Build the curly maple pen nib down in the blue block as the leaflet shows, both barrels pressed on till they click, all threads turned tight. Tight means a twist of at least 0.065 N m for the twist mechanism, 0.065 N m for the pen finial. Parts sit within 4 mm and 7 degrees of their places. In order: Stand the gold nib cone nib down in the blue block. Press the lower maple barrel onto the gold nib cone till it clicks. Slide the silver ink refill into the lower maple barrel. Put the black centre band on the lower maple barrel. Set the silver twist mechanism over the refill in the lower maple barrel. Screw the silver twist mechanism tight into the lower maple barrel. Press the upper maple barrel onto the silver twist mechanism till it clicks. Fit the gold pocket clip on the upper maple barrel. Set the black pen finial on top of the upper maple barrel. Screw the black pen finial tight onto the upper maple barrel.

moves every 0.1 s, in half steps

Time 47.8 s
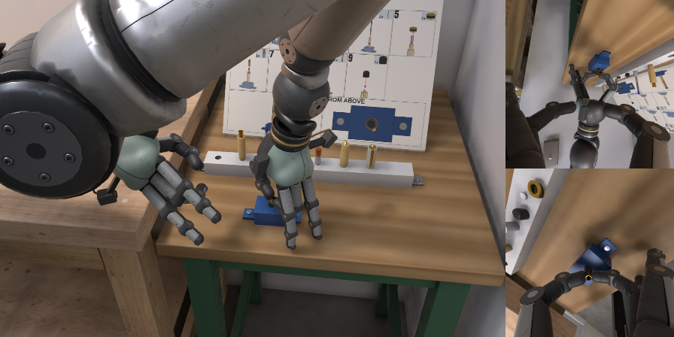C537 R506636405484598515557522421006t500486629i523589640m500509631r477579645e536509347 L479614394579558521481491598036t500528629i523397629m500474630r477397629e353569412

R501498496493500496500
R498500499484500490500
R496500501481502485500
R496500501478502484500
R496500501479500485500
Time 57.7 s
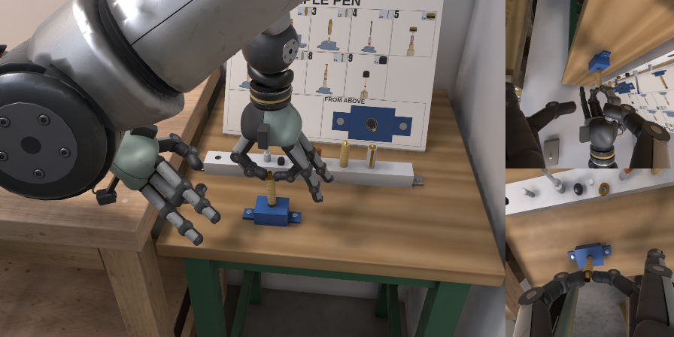C537 R506625406500600501597500475008t500484629i523589640m500510630r477578645e533506353 L479613394579558521481491598036t500528629i523397629m500474630r477397629e353569412

R501522496
R500524494
R500528492
R502528493
hold
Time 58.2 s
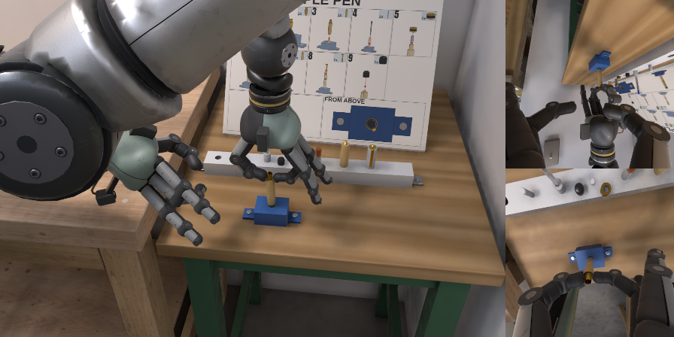C537 R505626406500600501597500475009t500485627i523589640m500511629r477578645e534507354 L479613393579558521481491598036t500528629i523397629m500474630r477397629e353569412

hold
hold
R502518491t500519489m500470481
R502510491
R502504493
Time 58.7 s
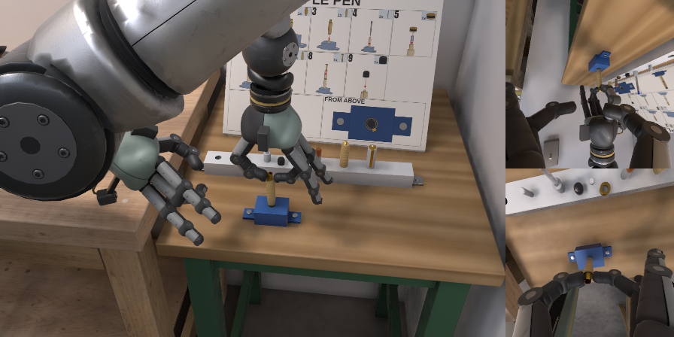C537 R506625406500600501597500475009t500484628i523589640m500511630r477578645e533507354 L479614394579558521481491598036t500528629i523397629m500474630r477397629e353569412

R500498494
R498498494
Rt500520486m500471477
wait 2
Rt500516490m500477483
Rt500506497m500491495
Rt500499500m500499500
Rm500501500
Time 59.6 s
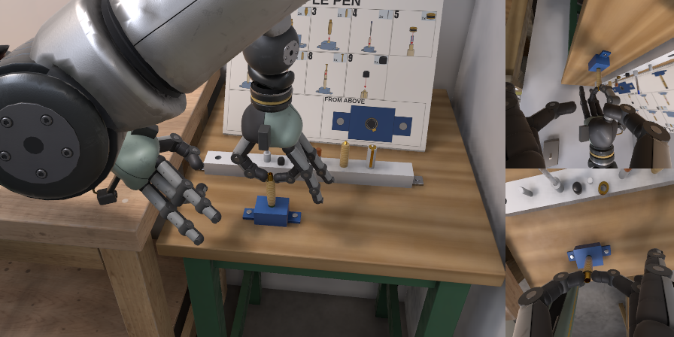C537 R506625405500600500597500475008t500484630i523589640m500510631r477578645e533506353 L479613394579558521481491598036t500528629i523397629m500474630r477397629e353569412

Rt500499500
Rt500498500m500502500
Rt500496500m500504500
Rt500492500i500504497m500510500r500508496
Rt500494500i500509493r500514492
